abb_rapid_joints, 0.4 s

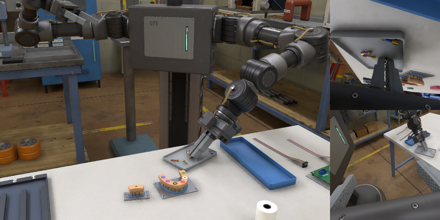R joints 75 63 -25 122 -66 51 -97, 378 -227 340, -8 90 -42, 99 13 10, 110. L joints 91 48 -105 96 -33 0 -92, 643 225 20, 44 -52 -73, 77 64 0, 5. Torso joints 605. Camera 1464 377 480, -89 -26 -37, -28 96 0
T_ROB_R: MoveAbsJ [75.2,63.1,-25.1,122.3,-66.2,50.9,-97.2], vmax, fine, tool0;
T_ROB_R: g_MoveTo 110.0;
T_ROB_L: MoveAbsJ [90.7,48.1,-104.9,96.5,-32.5,0.5,-92.5], vmax, fine, tool0;
T_ROB_L: g_MoveTo 4.5;
Set_torso [605.2];

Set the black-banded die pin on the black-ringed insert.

T_ROB_R: MoveAbsJ [75.2,63.1,-25.0,122.3,-66.2,50.9,-97.1], vmax, fine, tool0;
T_ROB_L: MoveAbsJ [93.2,48.6,-104.0,97.7,-35.0,1.1,-90.8], vmax, fine, tool0;
T_ROB_L: g_MoveTo 4.3;
